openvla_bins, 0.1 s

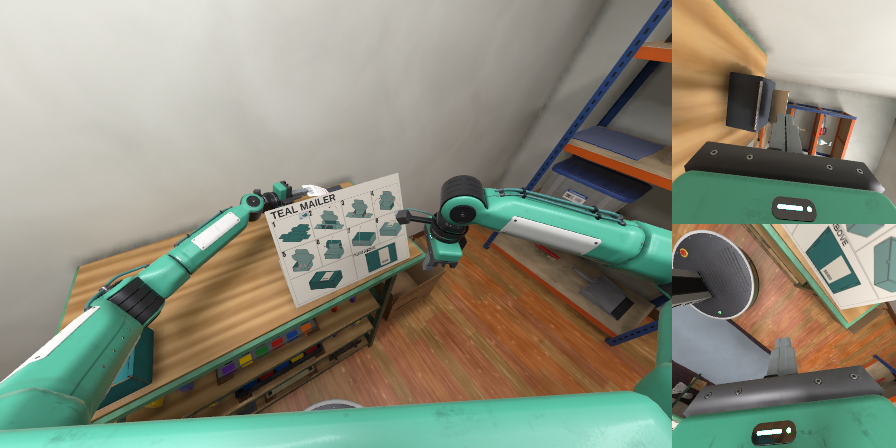R 229 103 557, 0 70 71, 11 -71 70, 0. L -118 -119 838, 73 -33 60, 19 -75 -63, 0. Base. Camera 661, 0 -71 -71

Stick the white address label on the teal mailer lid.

128 128 128 128 128 128 0 115 129 120 128 128 128 0 128 128 128
